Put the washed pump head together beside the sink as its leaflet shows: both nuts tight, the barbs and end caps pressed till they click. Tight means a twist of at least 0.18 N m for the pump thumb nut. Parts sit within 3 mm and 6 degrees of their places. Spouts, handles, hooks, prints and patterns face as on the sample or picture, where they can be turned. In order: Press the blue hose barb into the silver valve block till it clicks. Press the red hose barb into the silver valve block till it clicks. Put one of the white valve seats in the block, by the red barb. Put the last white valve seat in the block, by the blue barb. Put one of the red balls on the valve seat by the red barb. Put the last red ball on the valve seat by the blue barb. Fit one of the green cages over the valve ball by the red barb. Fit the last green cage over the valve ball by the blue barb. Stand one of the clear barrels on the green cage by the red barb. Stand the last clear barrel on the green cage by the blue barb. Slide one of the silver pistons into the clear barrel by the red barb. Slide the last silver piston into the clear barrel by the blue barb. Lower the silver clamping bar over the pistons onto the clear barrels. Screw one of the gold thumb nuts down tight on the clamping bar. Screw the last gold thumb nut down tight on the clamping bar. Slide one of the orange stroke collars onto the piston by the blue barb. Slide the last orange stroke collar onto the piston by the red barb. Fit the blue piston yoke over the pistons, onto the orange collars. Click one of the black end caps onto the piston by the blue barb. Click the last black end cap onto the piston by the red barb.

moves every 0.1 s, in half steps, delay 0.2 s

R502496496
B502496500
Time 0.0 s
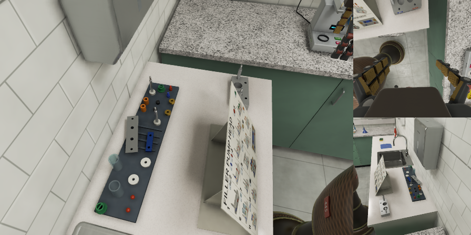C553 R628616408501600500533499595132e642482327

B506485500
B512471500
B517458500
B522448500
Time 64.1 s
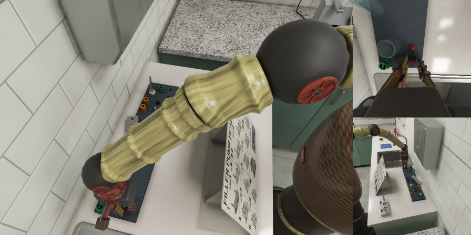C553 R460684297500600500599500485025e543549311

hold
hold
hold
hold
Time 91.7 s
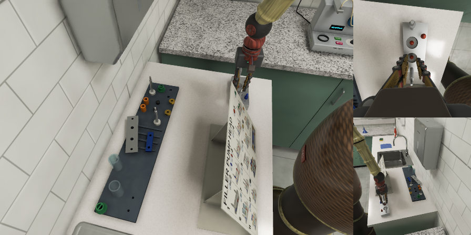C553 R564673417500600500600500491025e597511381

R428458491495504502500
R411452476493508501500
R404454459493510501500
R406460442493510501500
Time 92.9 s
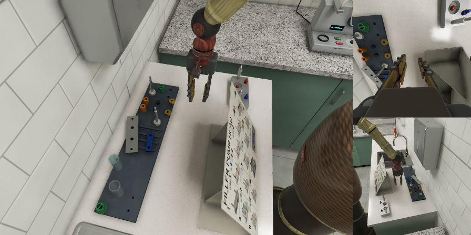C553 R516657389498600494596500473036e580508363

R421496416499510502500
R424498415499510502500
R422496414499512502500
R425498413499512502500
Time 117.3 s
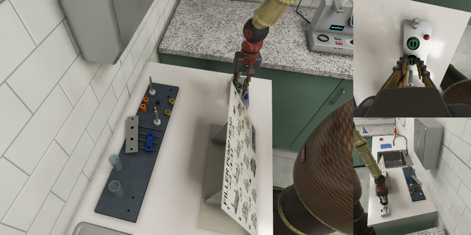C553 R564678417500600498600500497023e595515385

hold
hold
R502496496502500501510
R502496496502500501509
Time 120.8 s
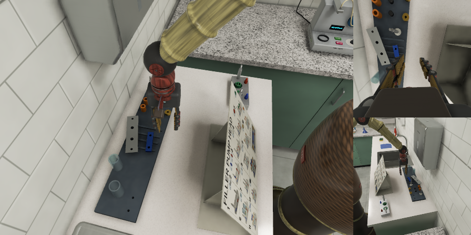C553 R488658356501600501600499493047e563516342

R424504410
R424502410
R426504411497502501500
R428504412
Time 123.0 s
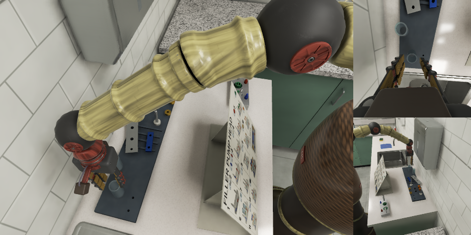C553 R450665311500600500600500491047e542544319

R504528504
R501528503
R502526501501502503500
R504524500
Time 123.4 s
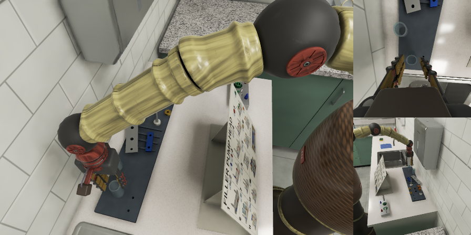C553 R450668312501600500600499491047e542546320

R506518501
R504510502
R504504502
hold
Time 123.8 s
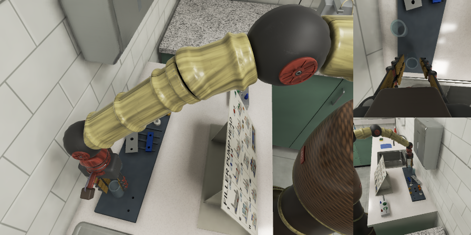C553 R450674312500600501599500490047e541549319

hold
R502494501500500500483
hold
hold
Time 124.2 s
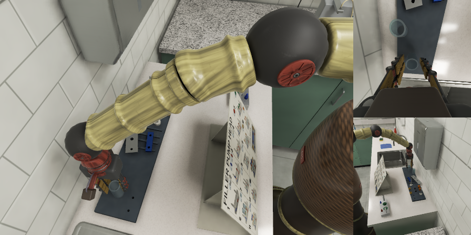C553 R450675312500600500599500490047e541550319

hold
hold
hold
hold
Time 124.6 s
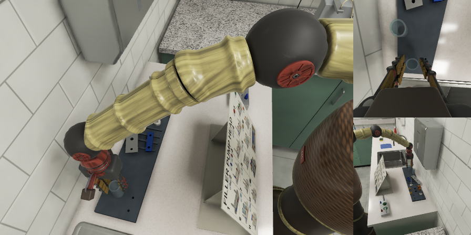C553 R450675312500600501599500490041e540550319

hold
R504496500500500500494
hold
hold
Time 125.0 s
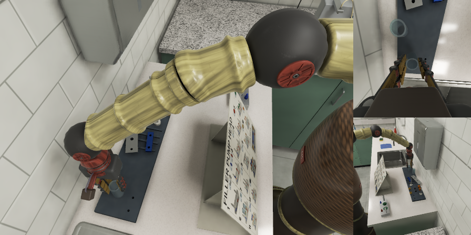C553 R450675312500600501599500490035e540550319

R504496502
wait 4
R507482504
R513470511
R530462529
R551466550
R568470570
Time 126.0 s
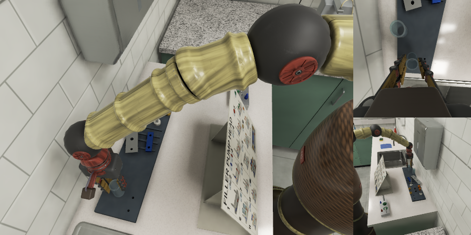C553 R450673312500600501599500490035e541548320

R576474581
R579480587
R578484586
R575484587501502498500
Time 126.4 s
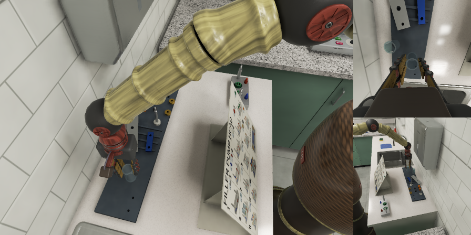C553 R462667325499600500599501490035e548534326

R575486587
R577484588
R579486589
R576486590500502500500
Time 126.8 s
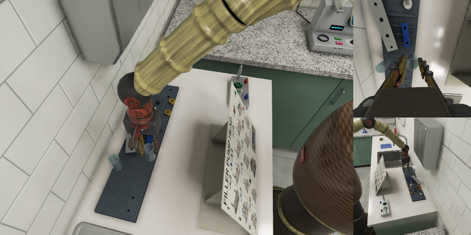C553 R477665342499600500599501489035e555524336

R576488590
R574486589
R577488588
R577488588501502498500
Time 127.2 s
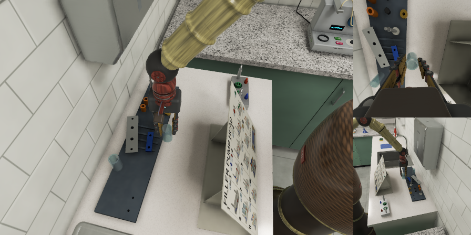C553 R492663360499600500599501488035e563516346

R579488587
R578488586
R580488585
R581490583
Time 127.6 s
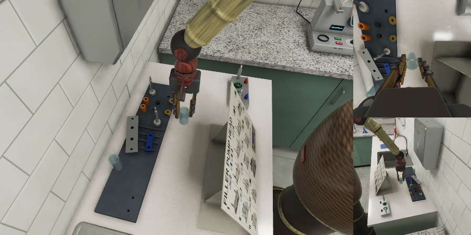C553 R507661378500600500599500487035e571511355

R584490582501502498500
R586492579503502499500
R588494575
R591496573505502498500
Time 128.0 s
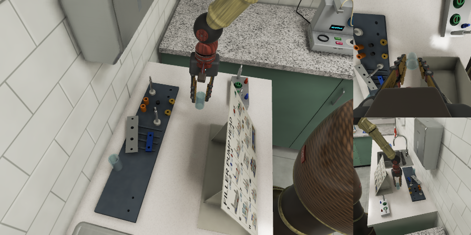C553 R522660395500600500599500487035e580508364

R593498569507502499500
R594502567508502497500
R593504565508500497500
R589506563508500497500
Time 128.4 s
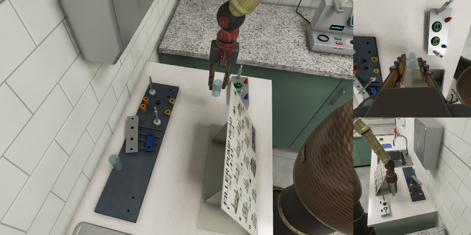C553 R540659410500600502599501486035e590505371

R583510557508500497500
R571514547508502497500
R554516536508502497500
R532514521
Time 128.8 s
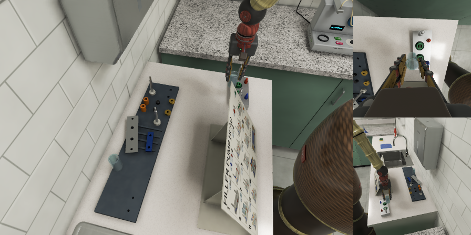C553 R558661423500600506599501486035e598504378

R518514509
hold
hold
hold
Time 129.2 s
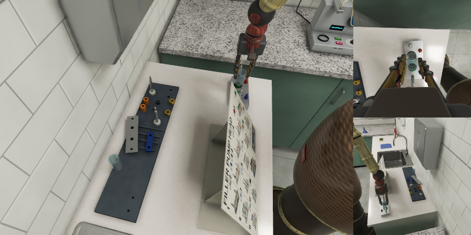C553 R566665429501600510599500485035e600506381

hold
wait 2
R499498497
R498498495
hold
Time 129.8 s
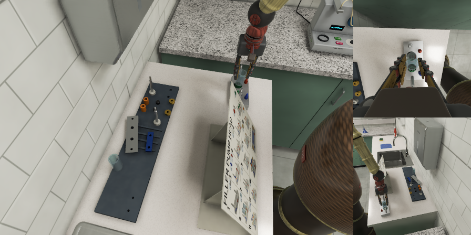C553 R566665429502600510599500485035e600506382

hold
hold
hold
R501498498
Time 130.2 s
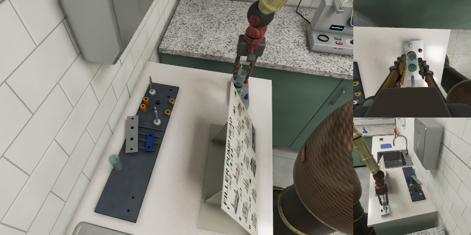C553 R565666428502600510599500485035e600506381

R501502498
R501506498
R501508498
R500508500
R502508501
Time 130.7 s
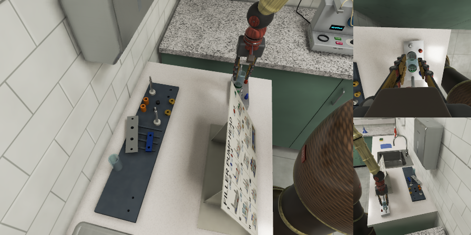C553 R565667429502600510599500485035e600507382

R502504501
R501500498
R500498496
R500498491
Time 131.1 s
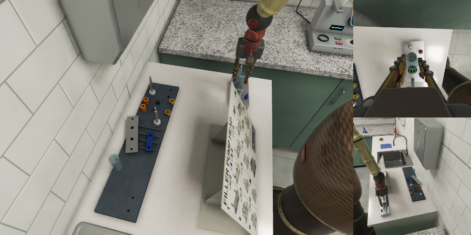C553 R565669429502600510599500485035e599509383

hold
R500498496497500501500
R502502501495500502500
R503504504490500502500
